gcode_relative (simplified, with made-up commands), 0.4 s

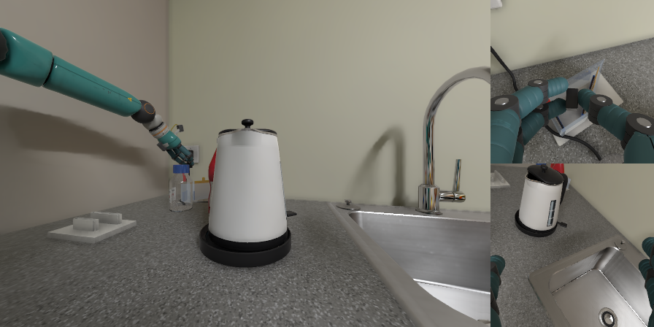R 403 -91 295, 27 87 -42, 93 -12 36, 126, tips 0 -75 146, 12 74 147, -12 74 147. L 468 698 157, 72 15 -68, 18 -98 -2, 8, tips 0 13 146, 12 -12 147, -12 -12 147. Base. Head 46 0. Camera 171 64 153, 70 72 0, 72 -70 0

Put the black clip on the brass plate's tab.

T2 G91 G1 X36.8 Y-18.0 Z-13.7 A0.2 B-1.4 C-13.0 S0.0
